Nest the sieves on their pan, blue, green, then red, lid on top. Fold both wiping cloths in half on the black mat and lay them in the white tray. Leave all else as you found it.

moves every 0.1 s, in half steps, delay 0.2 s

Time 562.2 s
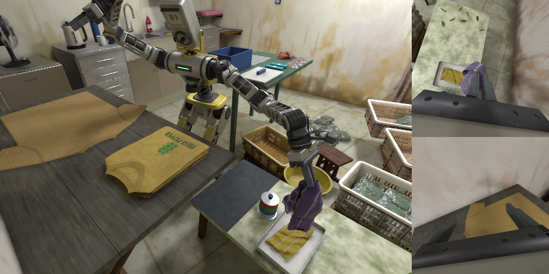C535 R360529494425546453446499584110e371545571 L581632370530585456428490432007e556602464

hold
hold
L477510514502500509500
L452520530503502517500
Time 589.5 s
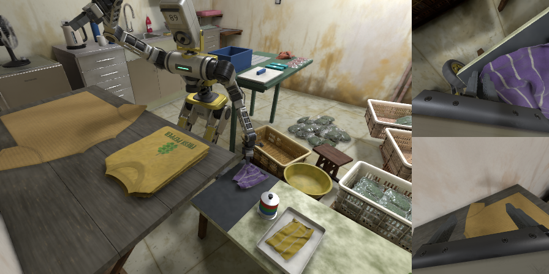C535 R360529494425546453446499584110e371545571 L566749531500600500492500400015e545641575

L500500502500500500517
L503500519
L503500539500500500504e511480516
L504486545e512470525
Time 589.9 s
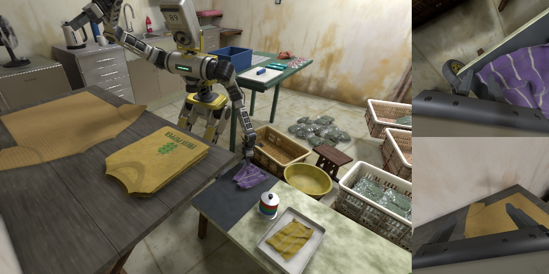C535 R360529494425546453446499584110e371545571 L566749531500600500493500400032e545641575

L504468535500500500505
L497452504500498500500
L492448466500492500500
L488464431502486500500
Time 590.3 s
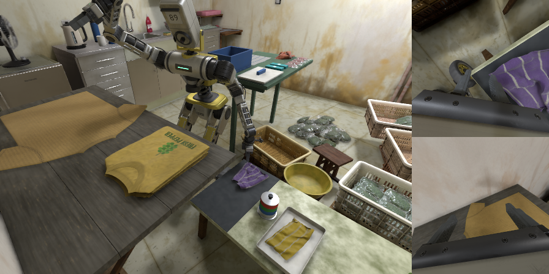C535 R360529494425546453446499584110e371545571 L567745540500600500493500400041e546635580

L486486408502482500505
L483498395500480500500
L481500395500480500500
L483500395500480500500
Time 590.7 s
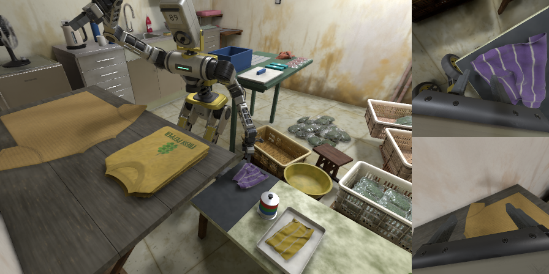C535 R360529494425546453446499584110e371545571 L564739523500600500504500400046e546637578

L483500395500480500505
L483500395500480500500
L482502397500480498500e488544423
L482504397500480500500e483540417
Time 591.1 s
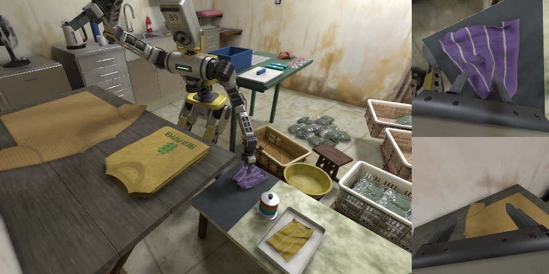C535 R360529494425546453446499584110e371545571 L560738500500600500519500402051e546648564

L482506401500480500503e485534414
L486512422500484500500e487524428
L491520450500490500500
L496520477500494500500
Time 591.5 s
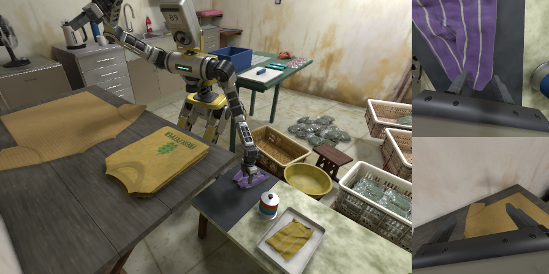C535 R360529494425546453446499584110e371545571 L556740479500600500534500406054e544656546

L499514494
L500506500
hold
hold
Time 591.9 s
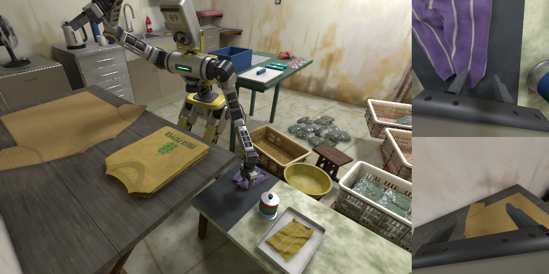C535 R360529494425546453446499584110e371545571 L555743474500600501537501407054e542659538

L500516500498500500487
L500530500500500500481
L500532500500500500500
L500526500
L500522502
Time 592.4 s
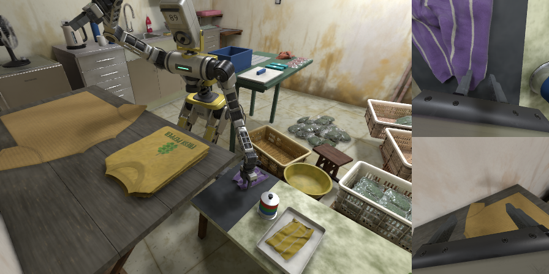C535 R360529495425546453446499584110e371545571 L555746474500600500537501407035e542659537

L500518500
L498512500
L498508502500500500492
L497508504
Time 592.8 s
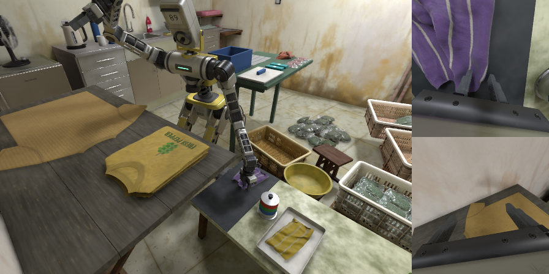C535 R360529495425546453446499584110e371545571 L555751474500600500537500407036e541659534

L497508506498500500492
L496508509
L496508509500500500492
L494508513
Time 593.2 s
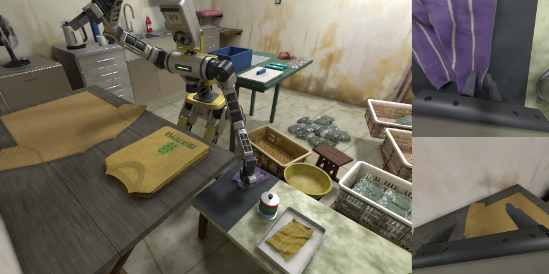C535 R360529495425546453446499584110e371545571 L555751475500600500537501407020e541659535

L494508513500500500494
L493508515500500500494
L493508515
hold
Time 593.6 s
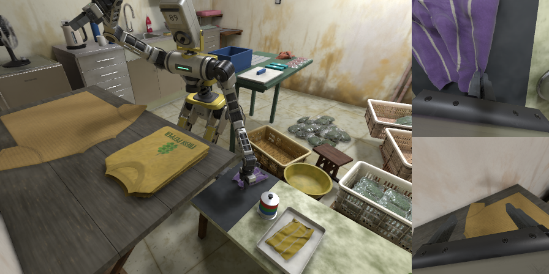C535 R360529495425546453446499584110e371545571 L555751476500600500537500407004e541659537

hold
hold
L501492506502492500500
L510478502500486498500
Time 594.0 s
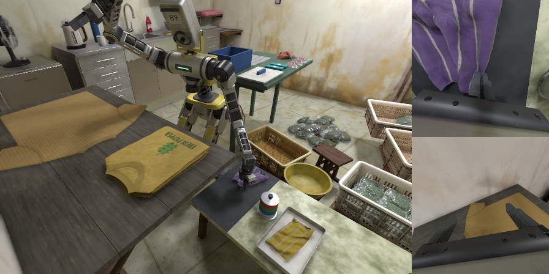C535 R360529495425546453446499584110e371545571 L554751476501600499537498407004e541659538

L525470488495478495495
L532474483493472493500
L534482480491468492500
L535488478489468492500
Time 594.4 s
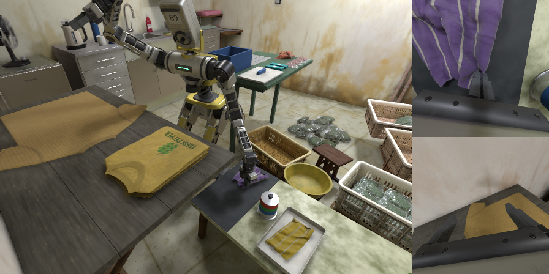C535 R360529495425546453446499584110e371545571 L556748476502600498544498410003e541659540

L535496478489468492500e484506487
L534502480489468492500
L536510480489470492500
L534516480491476494500
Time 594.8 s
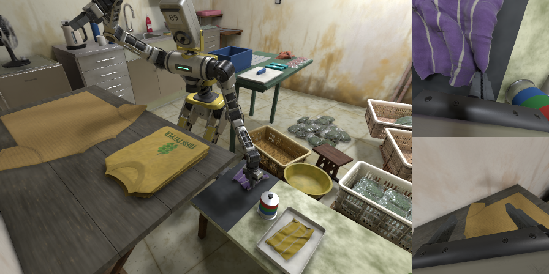C535 R360529495425546453446499584110e371545571 L564744471510599492565488425002e539660538

L532522481494484497500
L525522486
L514514492
hold
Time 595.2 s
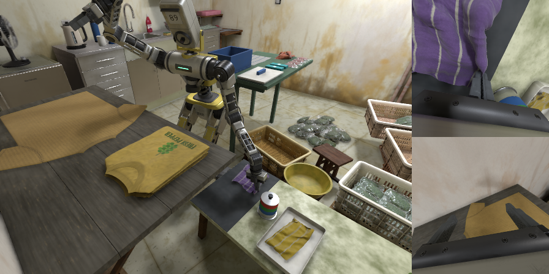C535 R360529494425546453446499584110e371545571 L572748467515598488577481439002e538660532

hold
hold
L497480506
L494458511
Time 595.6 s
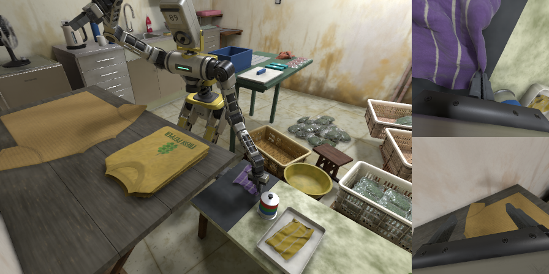C535 R360529495425546453446499584110e371545571 L573749466516598488577480440002e539660530

L493444515
L493440515
L494444513
L494454509e489498524
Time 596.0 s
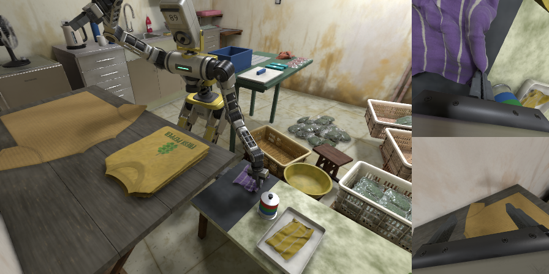C535 R360529494425546453446499584110e371545571 L572740468516598488577480439002e539660536

L497474506e490500512
Le497500504
L500500500
hold
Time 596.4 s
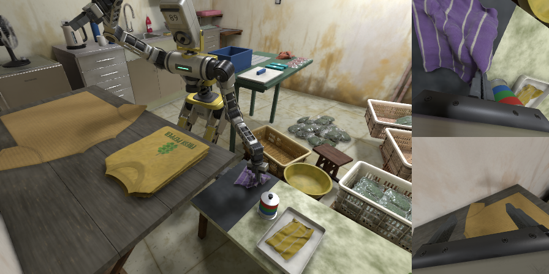C535 R360529495425546453446499584110e371545571 L571732470516598488577480439002e537659542

hold
L500502498
L505516493
L511532486
L512544482
L507548485
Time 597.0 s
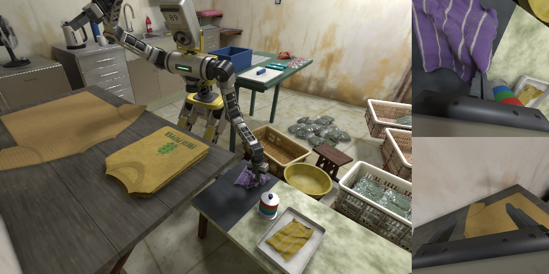C535 R360529495425546453446499584110e371545571 L572733470516598488577480439002e538659541

L494546497
L484538507
L477524514
L476514518
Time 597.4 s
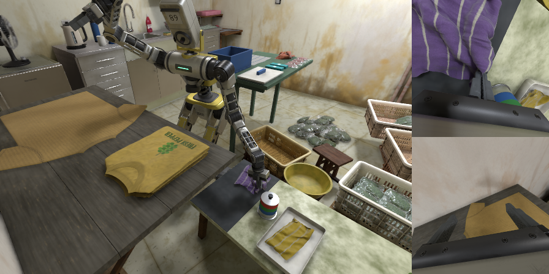C535 R360529494425546453446499584110e371545571 L573742467515598488577480439002e539660535

L478508520
L476506520
L476504518
L479504516
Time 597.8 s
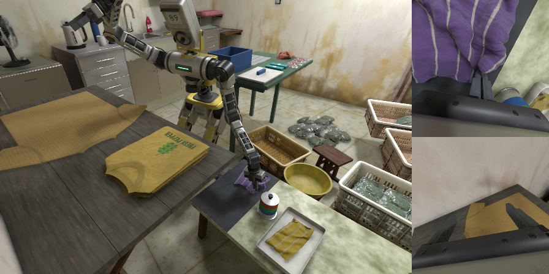C535 R360529495425546453446499584110e371545571 L568747470516598488577480439002e536660537

L488504510
L495502505
hold
hold
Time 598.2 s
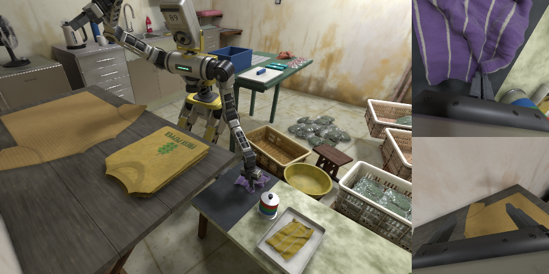C535 R360529494425546453446499584110e371545571 L564748474516598488577480439002e533660541

hold
hold
Le516496503
L500500498e530492505
L497492504e524492515
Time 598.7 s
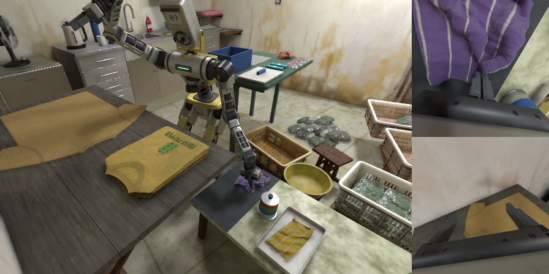C535 R360529494425546453446499584110e371545571 L563748474515598488577480439002e533660541

L490476512e505494527
L478468522e491492537
L475470528e490490543
L472484529e501488541
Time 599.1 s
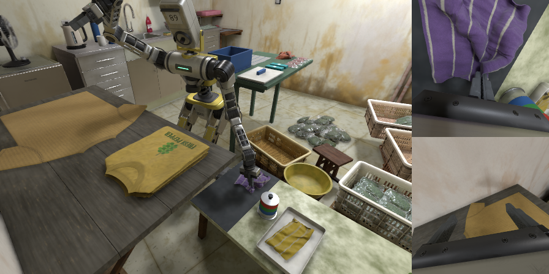C535 R360529494425546453446499584110e371545571 L562744476516598488577480439002e537659544

L470500531e508488534
L470512531e511488527
L473516527e513490519
L482514519e512492510
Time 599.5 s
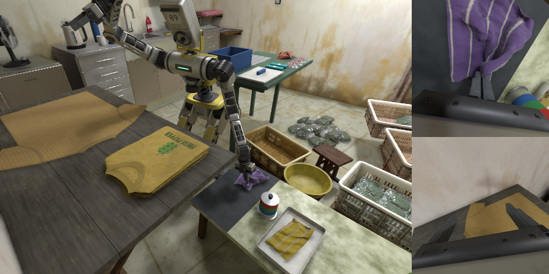C535 R360529494425546453446499584110e371545571 L556742482516598488577480439002e537657552

Le506496503
hold
hold
L496510497
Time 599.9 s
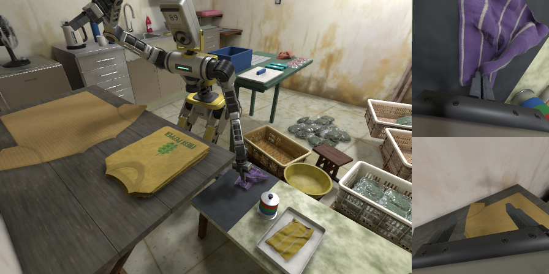C535 R360529494425546453446499584110e371545571 L552744486516598488577480439002e539655555

L492518497
L492520497
L494516497
L496510497
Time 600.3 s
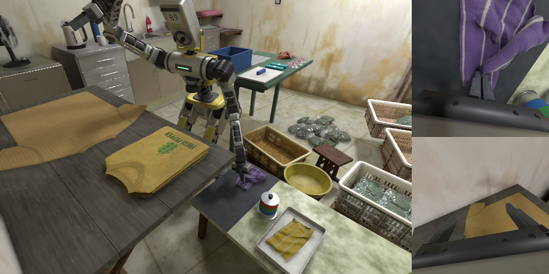C535 R360529494425546453446499584110e371545571 L551747485515598488577481439002e538655554

hold
hold
L500500502500498500528
hold
hold
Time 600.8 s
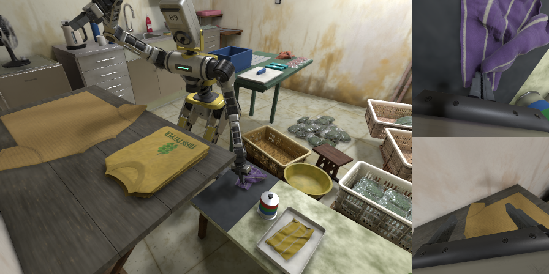C535 R360529495425546453446499584110e371545571 L551749485516598488577480439002e538656552

hold
L500496500500500500506
L494480499
L486462497502500502515e512492514
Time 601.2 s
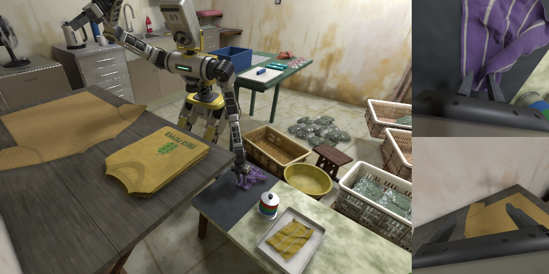C535 R360529494425546453446499584110e371545571 L551749485516598488578480440030e537656553

L470456497510496514500e518496503
L458464496516490523504e513502486
L464490497516492521500e502508476
L478516498512494514500
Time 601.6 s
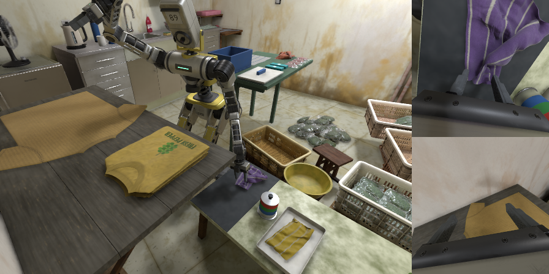C535 R360529495425546453446499584110e371545571 L547742485512599491579485441051e539655554

L490520498
L498512500502500502500
L500506500
hold
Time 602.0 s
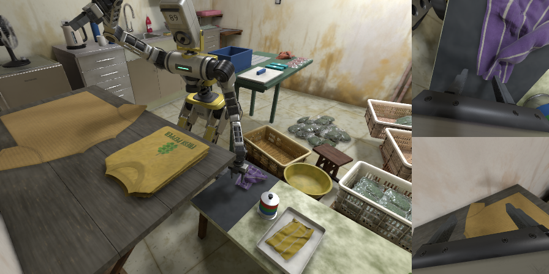C535 R360529494425546453446499584110e371545571 L542742484501600500583500444055e539657550

hold
hold
L520498490500500500481
L542496479500500500461
L551500475
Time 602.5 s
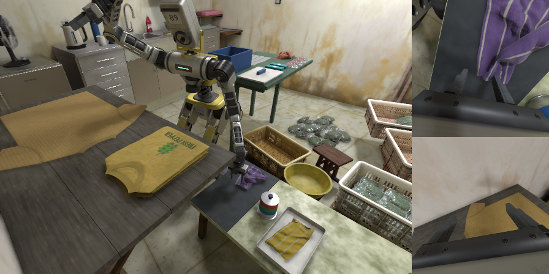C535 R360529494425546453446499584110e371545571 L542743484500600500583500444055e539657549

L547506478
L532514483
L516522493
L504526499
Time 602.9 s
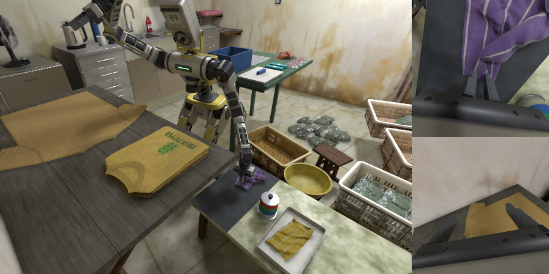C535 R360529494425546453446499584110e371545571 L552743480500600500583500444016e544657544

L500524502500500500507
L496516501
L493506503500500500510
L491500506
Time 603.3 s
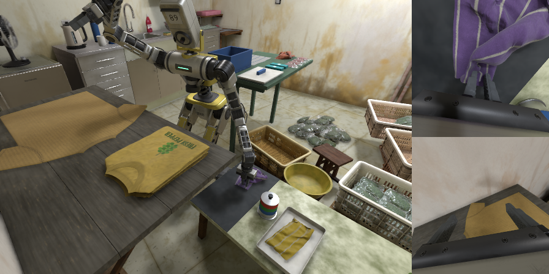C535 R360529494425546453446499584110e371545571 L554749479500600500583500444022e545657541

L493500507
L495504503
L498506500500500500494
L500504498
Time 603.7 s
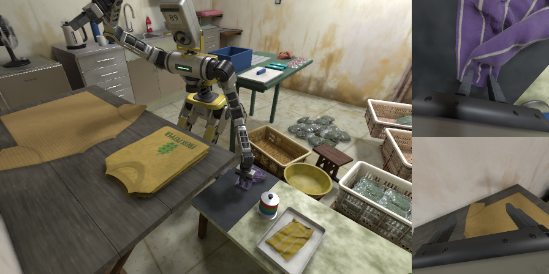C535 R360529495425546453446499584110e371545571 L552749480500600500583500444032e544658541

L505500497500500500490
L507500495
L507500495500500500492
L507502495
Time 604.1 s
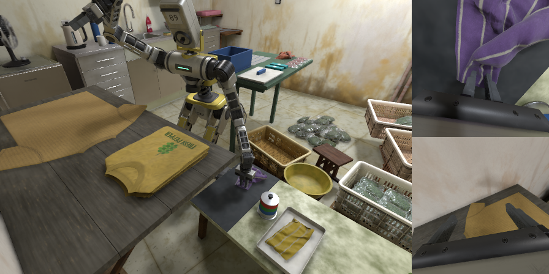C535 R360529494425546453446499584110e371545571 L552750480500600500583500444019e544658541

L507502495500500500494
L507500495500500500494
L509502498
hold
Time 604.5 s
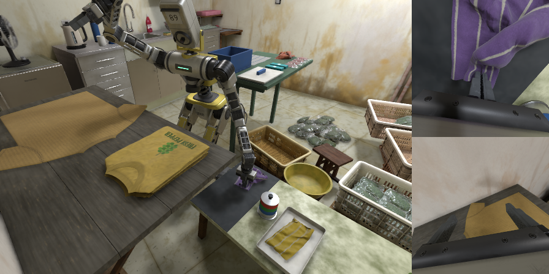C535 R360529495425546453446499584110e371545571 L553750478500600500583500444002e544658539

hold
hold
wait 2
L505482497
L508462491
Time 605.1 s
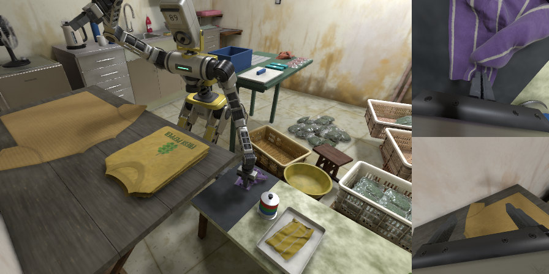C535 R360529495425546453446499584110e371545571 L554750478500600500583500444002e545658539

L513454482
L517456475
L522460471
L521468473
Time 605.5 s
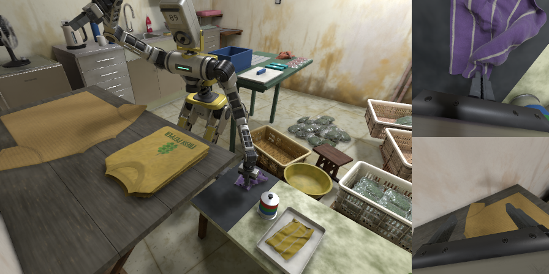C535 R360529495425546453446499584110e371545571 L556743476500600500583500444002e547657540

L512482482
hold
L500500500
hold
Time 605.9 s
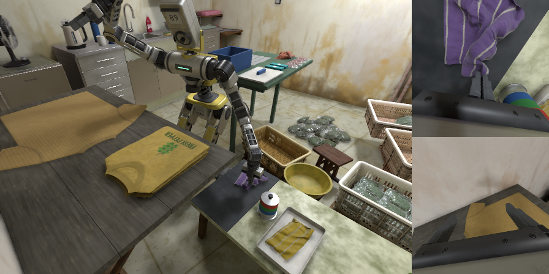C535 R360529494425546453446499584110e371545571 L560737471500600500583500444002e551656537

hold
hold
L501494494495504495500
L505484487490510488500
L506476481487516483500e497498518
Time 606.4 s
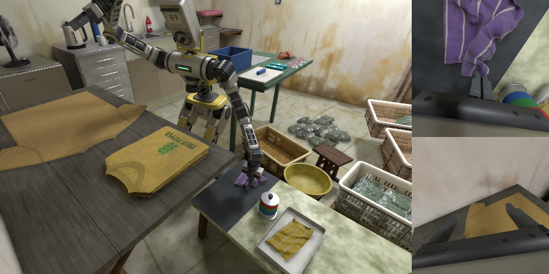C535 R360529494425546453446499584110e371545571 L560737470500600500582500443002e551656537

L505472472483518481500
L502476466482520478500
L499486459482518478500
L494512454486512485500
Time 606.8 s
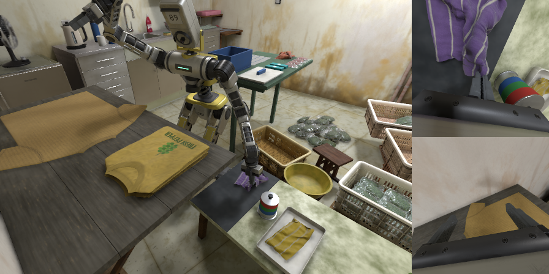C535 R360529494425546453446499584110e371545571 L561732466511599490576485436002e550655540

L486536453493508493500
L487546459
L487546469
L488544479
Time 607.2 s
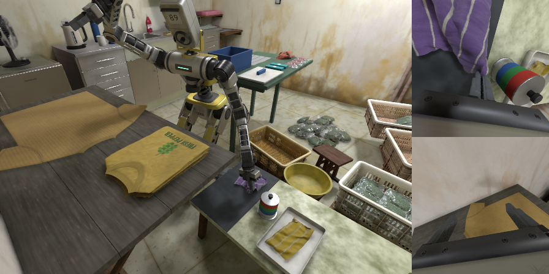C535 R360529494425546453446499584110e371545571 L559735456520596479566471431002e548657536

L490540486
L492536490
L493532493
L495520495
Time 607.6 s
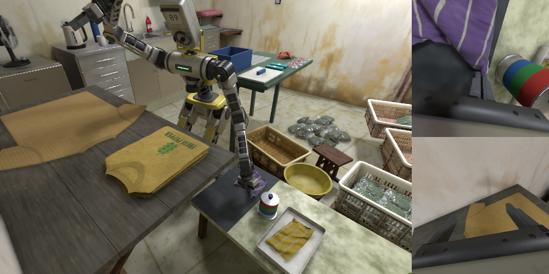C535 R360529494425546453446499584110e371545571 L557744452520596479566471431002e545658528

hold
hold
hold
L500500502500500500528
hold
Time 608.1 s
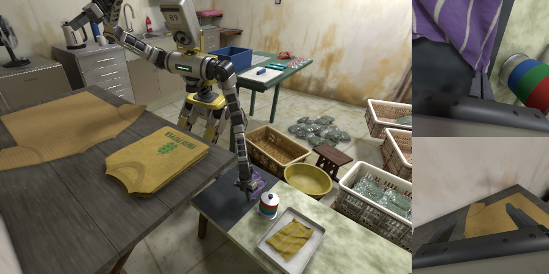C535 R360529495425546453446499584110e371545571 L556748451520596479566471431002e543659524

hold
hold
L500496500500500500506
L499480506
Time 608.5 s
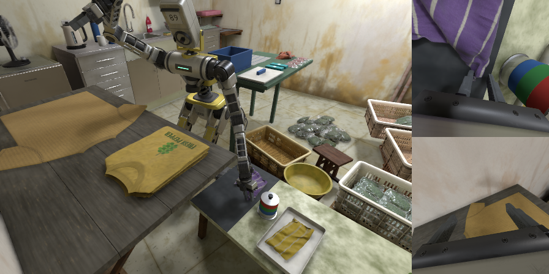C535 R360529494425546453446499584110e371545571 L556748451520596479566471431030e543659525

L495462517500498502507
L484460544505494507500
L473468568510492512505
L466482585516488515500e492496566
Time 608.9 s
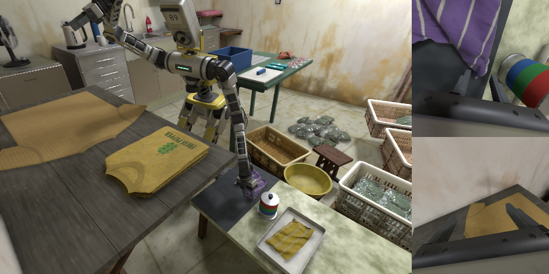C535 R360529494425546453446499584110e371545571 L555744452520596479566471431043e544659529

L462492595517486517505e484496562
L460498596517486519500
L463504591517486519500
L474514564514490515500
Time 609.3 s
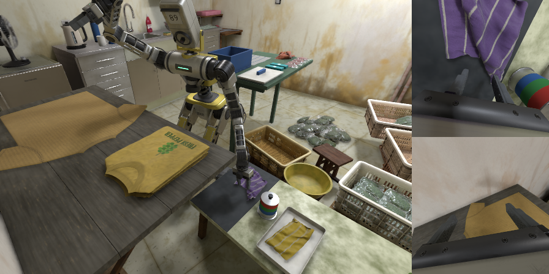C535 R360529495425546453446499584110e371545571 L550739467513598488573483434053e543658542

L483522536509494508500
L493520517
L497512506
L500506500500500502500
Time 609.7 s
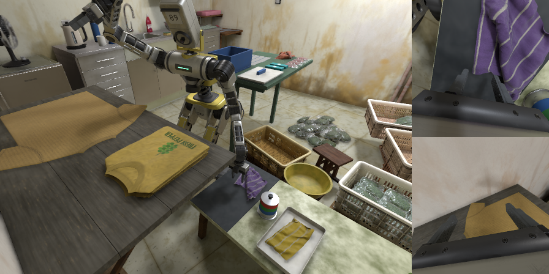C535 R360529494425546453446499584110e371545571 L543741484501600500580499440053e541656550

hold
L502500498500500500500
hold
L500502500500500500488
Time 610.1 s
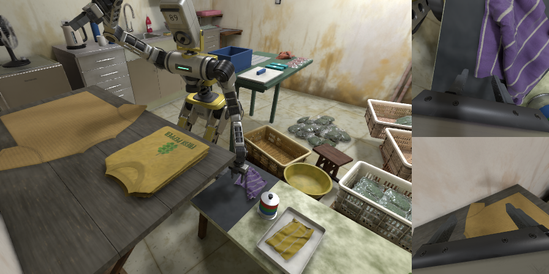C535 R360529494425546453446499584110e371545571 L542743485500600500580500440053e541656550

L500514502
L501528506500500500491
L501532506
L499526504
